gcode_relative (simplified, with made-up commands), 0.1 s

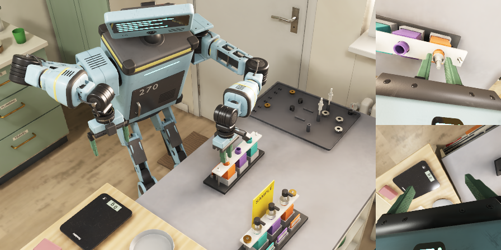R 403 -362 324, 0 0 -100, 0 100 0, 110. L 536 42 136, 1 -1 -100, 30 -96 1, 28. Base. Camera 1574 -738 1362, -67 40 -63, 55 83 -6

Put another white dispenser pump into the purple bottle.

T2 G91 G1 X0.2 Y0.5 Z7.0
